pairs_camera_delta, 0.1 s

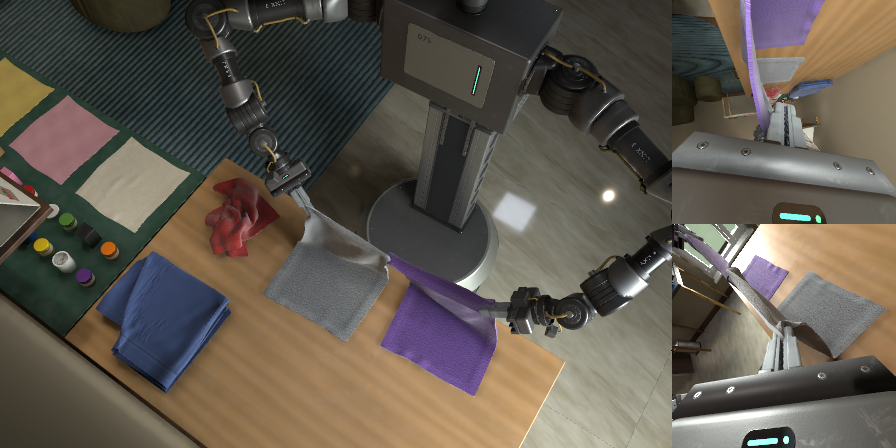R -71 -40 1653, 52 80 29, -85 52 12, 3. L 351 202 1519, -80 7 60, -45 58 -68, 3. Base. Camera 2482, -3 -45 -89

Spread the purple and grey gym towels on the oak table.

R: position x=-11 y=+6 z=-23 rotation rx=-1.5 ry=-0.3 rz=+0.2 grip=-3 | L: position x=-10 y=+7 z=-22 rotation rx=-4.4 ry=-3.1 rz=+5.1 grip=-2 | base forward=+0 left=+0 turn_left=+0.0
